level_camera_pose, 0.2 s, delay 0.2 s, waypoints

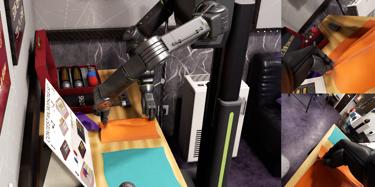R 73 858 1381, 0 100 0, 20 0 -98, 0, tips 12 27 105, 19 39 104, 6 40 106, -8 36 47, -18 35 43. L -127 858 1348, 0 100 0, 20 0 -98, 0, tips 12 -32 105, 21 -39 105, 5 -41 105, -8 -36 47, -18 -35 43. Base. Camera 911, 1 47 88, 100 -3 0
R518714595500600500520500402000t500500500i500500500m500500500r500500500l500500500 L468715587500600500520500402000t500500500i500500500m500500500r500500500l500500500 B500500500

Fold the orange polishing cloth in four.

R519712594500600500520500402000t505534484i495488494m497485490 L469712586500600500520500402001t505469484i494514493m500513492
